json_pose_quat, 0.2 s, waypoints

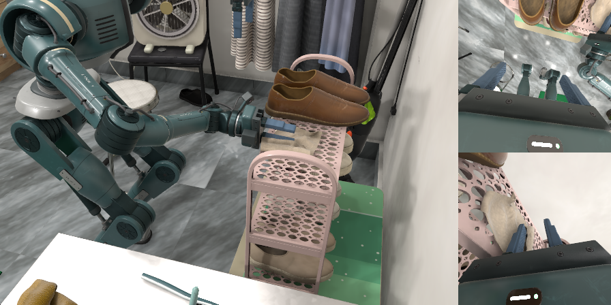R 626 -105 808, 100 -1 -5, 4 -23 97, 38. L 441 127 986, 0 0 -100, 0 -100 0, 110. Camera 744 -1042 1452, -23 77 -60, 96 28 0
{"right": {"position": [0.626, -0.105, 0.808], "rotation": [0.432, 0.571, 0.446, 0.538], "gripper": 0.038}, "left": {"position": [0.441, 0.127, 0.986], "rotation": [0.000, 1.000, 0.000, 0.000], "gripper": 0.110}}

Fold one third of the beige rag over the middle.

{"right": {"position": [0.626, -0.109, 0.809], "rotation": [0.320, 0.645, 0.329, 0.611]}}
